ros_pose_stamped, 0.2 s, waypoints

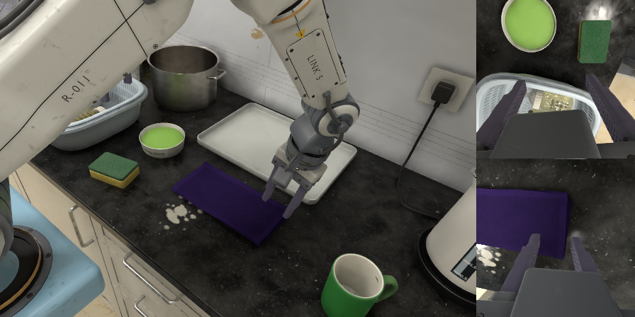R 700 -312 77, 1 20 -98, -4 -98 -20, 41. L 668 113 182, 0 0 -100, -94 -34 0, 80. Camera 274 -501 561, 64 44 -64, 61 -79 7
right_pose: {position: {x: 0.6997, y: -0.3118, z: 0.0769}, orientation: {x: -0.995, y: 0.019, z: -0.003, w: 0.103}}
right_gripper: {position: 0.0412}
left_pose: {position: {x: 0.6677, y: 0.1133, z: 0.1818}, orientation: {x: -0.820, y: 0.573, z: 0.001, w: 0.001}}
left_gripper: {position: 0.0800}

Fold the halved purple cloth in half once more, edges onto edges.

right_pose: {position: {x: 0.6997, y: -0.3118, z: 0.0728}, orientation: {x: -0.995, y: 0.019, z: -0.003, w: 0.103}}
left_pose: {position: {x: 0.6680, y: 0.1129, z: 0.1820}, orientation: {x: -0.819, y: 0.573, z: 0.001, w: 0.001}}
